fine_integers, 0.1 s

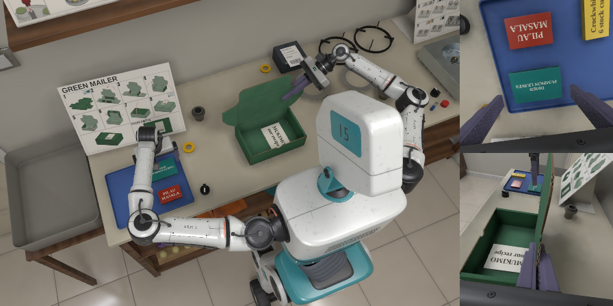R 543 -96 163, -2 82 -58, 100 3 0, 3. L 490 445 68, 14 0 -99, -2 100 0, 124. Base. Camera -202 395 1280, 46 -16 -87, -36 -93 -2
54341,-9551,16277,-16173,-16674,-8423,264,49021,44524,6823,-223,29998,54,12425,0,0,0

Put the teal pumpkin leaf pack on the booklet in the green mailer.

54337,-9555,16277,-16163,-16673,-8410,0,48994,44490,5023,-227,30029,2,12425,-3,6,2
